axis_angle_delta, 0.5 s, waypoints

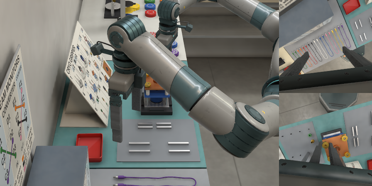R 547 -131 951, -1 0 -100, 5 100 0, 25. L 452 560 1212, 0 0 -100, 0 -100 0, 128. Base. Camera 105 1450 1979, 27 -77 -58, -94 -34 1

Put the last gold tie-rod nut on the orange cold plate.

right position: 0.0 0.1 -2.1; rotation: 0.87 -0.33 0.37 0.1; gripper: 1.3
left position: 0.0 0.0 0.0; rotation: 0.55 -0.84 -0.05 0.1
base: 0.0 0.0 0.0
